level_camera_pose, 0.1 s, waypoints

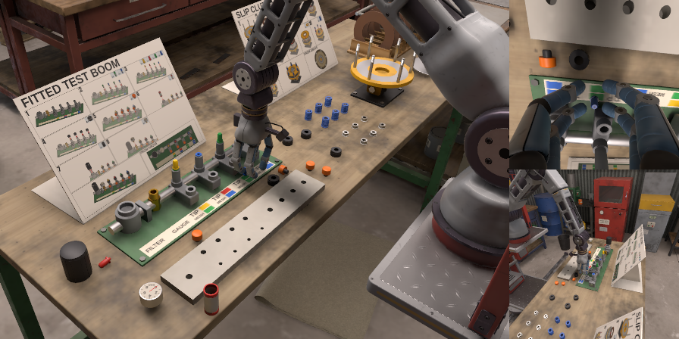R 19 734 972, 0 100 -1, -53 -1 -85, 22, tips 18 -19 147, 18 19 147, -18 19 146, -18 -19 147. Base. Camera 1576, 2 61 79, 100 -3 0
R505683493500600499447499415022t500500500i500500500m500500500r500500500 B500500500

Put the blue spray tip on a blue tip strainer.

R505685493500600499447499415016t500504500i500497500m500497500r500503500
